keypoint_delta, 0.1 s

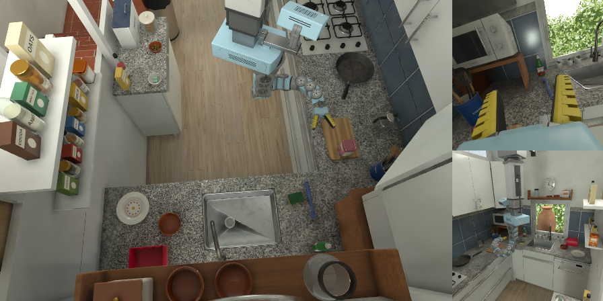R 548 1539 703, 8 0 -100, -100 0 -8, 90. Base. Camera 1806, -2 94 35, 100 2 0

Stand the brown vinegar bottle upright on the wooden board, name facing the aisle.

R500500500500500500500500500 B499501496
